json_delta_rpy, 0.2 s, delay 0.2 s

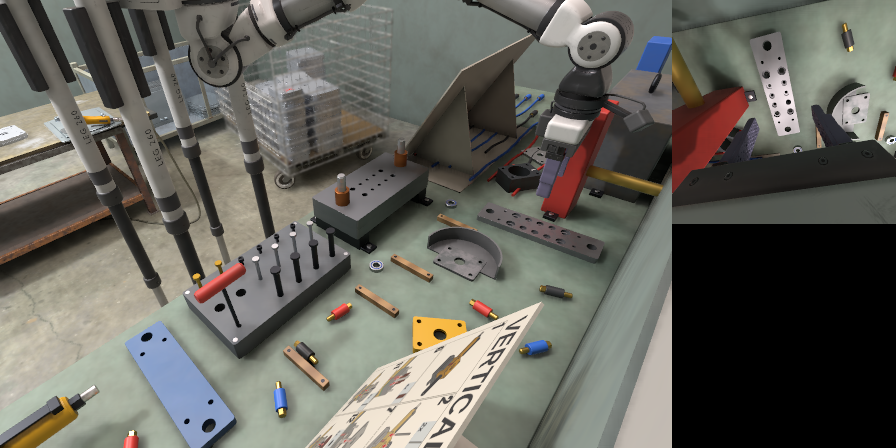R 895 69 977, 0 0 -100, -18 -98 0, 74. Base. Camera 853 -600 1343, -41 67 -62, 87 48 -5

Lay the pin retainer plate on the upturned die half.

{"arm": {"position": {"x": 1.3, "y": 2.2, "z": -23.1}, "grip": 0.60}, "base": {"forward": 0.3, "left": 0.0, "turn_left": 0.0}}
